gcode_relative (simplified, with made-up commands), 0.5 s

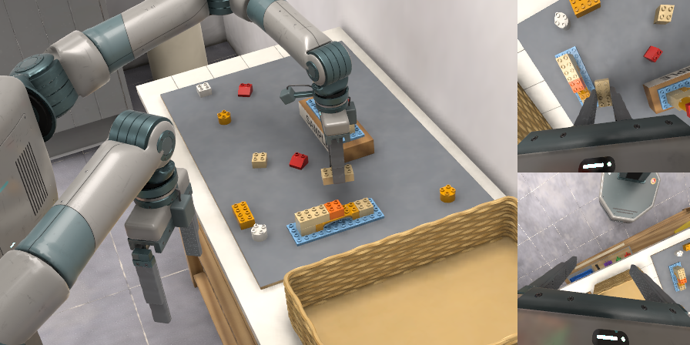R 494 -169 1038, 0 0 -100, 0 100 0, 128. L 610 374 827, -1 0 -100, -35 94 0, 30. Base. Camera 967 -985 1931, -29 74 -61, 95 27 -13

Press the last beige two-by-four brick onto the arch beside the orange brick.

T1 G91 G1 X-0.1 Y-0.3 Z0.0
T2 G91 G1 X31.8 Y-28.3 Z-23.9 A0.3 B0.2 C9.4 S0.2
